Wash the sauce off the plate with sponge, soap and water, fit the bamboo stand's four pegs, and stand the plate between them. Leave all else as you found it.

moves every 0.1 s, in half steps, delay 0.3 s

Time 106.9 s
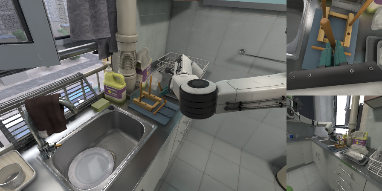C535 R534617431446576536532479592011e541556332

R479498519496516524500
R479506519
R482508513500502503500
R489506506
hold
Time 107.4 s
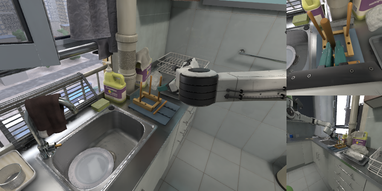C535 R530613435433558547558500582011e540549335

hold
hold
R500500514
R499502533
R498506554
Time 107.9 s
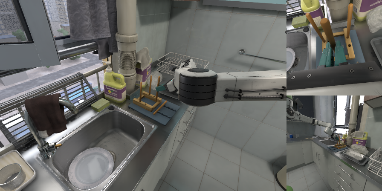C535 R528614437433557548558500581011e540549336

R495508565
R498510565
R498510554
R499514533
R500516514
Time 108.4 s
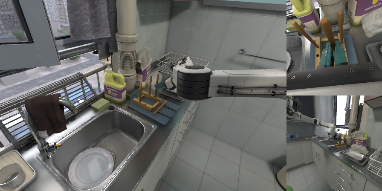C535 R527616449433557547558500582011e541551345

R500516503
R500514500
R500512500
R500508500
hold
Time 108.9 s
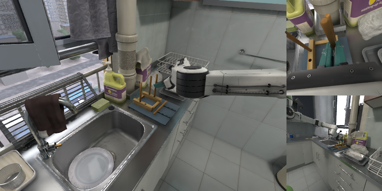C535 R527620455433557548558500582011e543554353

hold
R501500499
hold
hold
R500504500
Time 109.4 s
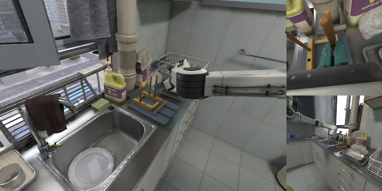C535 R527621455433557548558500582011e543556353

R500510500
R500518500
R500524500
R501520501
hold
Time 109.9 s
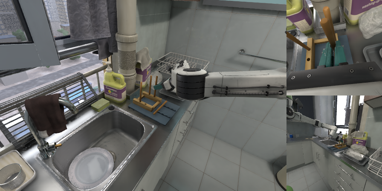C535 R527623455433557547558500582011e543556353

hold
R501500499500500500511
hold
hold
hold
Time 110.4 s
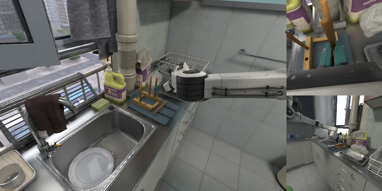C535 R527626455433557547558500582011e544559354

hold
hold
R501498499
R511498491
R524496484
